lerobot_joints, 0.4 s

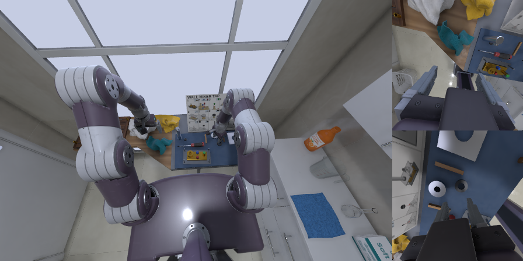R joints 1 52 28 84 2 15 59, 455 -196 95, 1 1 -100, -88 -47 -1, 44. L joints 4 30 6 113 0 31 -5, 430 216 289, 0 0 -100, 0 -100 0, 94. Torso joints 928. Base. Camera 13 -6 920, 53 -5 -84, -9 -100 0
{"right_j1.pos": 1.3, "right_j2.pos": 52.1, "right_j3.pos": 28.3, "right_j4.pos": 84.5, "right_j5.pos": 1.5, "right_j6.pos": 14.6, "right_j7.pos": 59.3, "right_grip.pos": 47, "left_j1.pos": 4.3, "left_j2.pos": 29.7, "left_j3.pos": 6.4, "left_j4.pos": 112.9, "left_j5.pos": 0.4, "left_j6.pos": 31.2, "left_j7.pos": -4.6, "left_grip.pos": 100, "t1.pos": 928.0, "forward.pos": 0.0, "left.pos": 0.0, "turn_left.pos": 0.0}

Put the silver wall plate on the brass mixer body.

{"right_j1.pos": 16.4, "right_j2.pos": 56.2, "right_j3.pos": 27.1, "right_j4.pos": 79.9, "right_j5.pos": -0.3, "right_j6.pos": 16.0, "right_j7.pos": 65.3, "right_grip.pos": 47, "left_j1.pos": 4.3, "left_j2.pos": 29.7, "left_j3.pos": 6.4, "left_j4.pos": 112.9, "left_j5.pos": 0.3, "left_j6.pos": 31.2, "left_j7.pos": -4.5, "left_grip.pos": 100, "t1.pos": 928.0, "forward.pos": 0.0, "left.pos": 0.0, "turn_left.pos": 0.0}
